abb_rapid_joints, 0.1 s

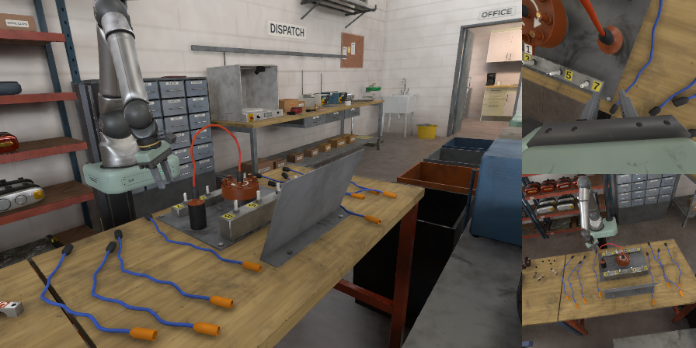R joints 2 17 -10 135 30 34 -61, 387 -17 156, 2 23 -97, 40 -89 -20, 35. Torso joints 590. Base. Camera 1250 -479 444, -66 69 -29, 73 68 -5
MoveAbsJ [1.9,17.2,-10.1,134.9,29.9,33.6,-61.0], vmax, fine, tool0;
g_MoveTo 35.0;
Set_torso [589.9];
Set_base [0.0,0.0,0.0];

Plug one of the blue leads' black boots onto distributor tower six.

MoveAbsJ [-3.0,19.4,-14.3,133.4,22.8,37.7,-48.3], vmax, fine, tool0;
